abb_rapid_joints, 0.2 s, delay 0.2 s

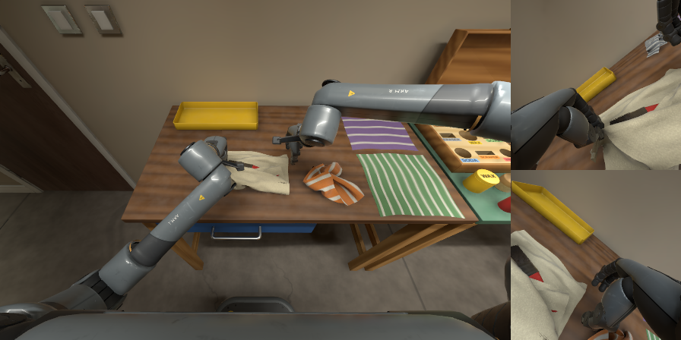R joints 84 67 -87 108 -123 58 -107, 561 -119 948, 1 0 -100, 100 0 1, 50, tips 17 14 124, 27 80 125, 6 80 125, -16 80 121. L joints 12 24 -36 119 -8 -77 47, 557 110 920, 22 0 -97, -97 -1 -22, 0, tips 16 -37 124, 24 -50 125, 6 -48 125, -13 -48 121. Torso joints 668. Base. Head 0 52. Camera 125 0 1416, 62 0 -79, 0 -100 0
T_ROB_R: MoveAbsJ [83.5,66.7,-87.3,108.4,-122.6,58.1,-107.3], vmax, fine, tool0;
T_ROB_R: g_MoveTo 49.5;
T_ROB_R: Set_thumb [17.2,13.9,123.8];
T_ROB_R: Set_index [26.6,80.3,124.8];
T_ROB_R: Set_middle [5.6,79.6,124.7];
T_ROB_R: Set_ring [-15.6,80.5,121.2];
T_ROB_L: MoveAbsJ [12.2,24.1,-35.7,118.9,-8.1,-77.0,46.8], vmax, fine, tool0;
T_ROB_L: g_MoveTo 0.0;
T_ROB_L: Set_thumb [16.2,-37.4,124.2];
T_ROB_L: Set_index [23.7,-50.2,124.8];
T_ROB_L: Set_middle [5.6,-47.8,125.2];
T_ROB_L: Set_ring [-12.6,-47.6,121.3];
Set_torso [667.7];
Set_base [0.0,0.0,0.0];
Set_head [0.1,52.0];

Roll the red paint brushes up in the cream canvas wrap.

T_ROB_R: g_MoveTo 49.4;
T_ROB_R: Set_index [26.5,80.2,124.8];
T_ROB_R: Set_middle [5.6,79.7,124.6];
T_ROB_R: Set_ring [-15.9,80.2,121.2];
T_ROB_L: MoveAbsJ [9.9,24.4,-37.0,123.9,-11.3,-78.7,47.4], vmax, fine, tool0;
T_ROB_L: Set_thumb [20.8,-69.2,110.3];
T_ROB_L: Set_index [21.8,-32.1,117.0];
T_ROB_L: Set_middle [5.6,-38.6,120.2];
T_ROB_L: Set_ring [-13.1,-48.3,121.1];
Set_head [0.2,51.9];
